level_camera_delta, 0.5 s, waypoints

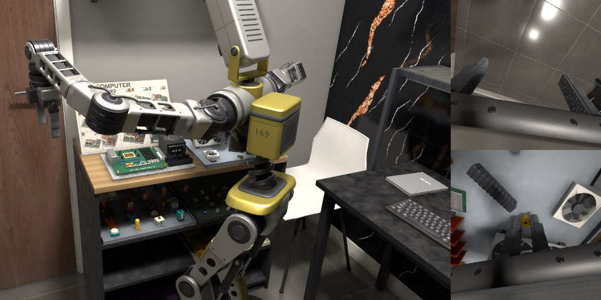R 50 750 1734, -8 100 6, -55 0 -84, 15. L -464 466 1108, 0 100 0, 61 0 -79, 110. Base. Camera 798, 3 41 91, 100 -7 0

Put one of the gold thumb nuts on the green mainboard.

R370440454500475501495 B500500500
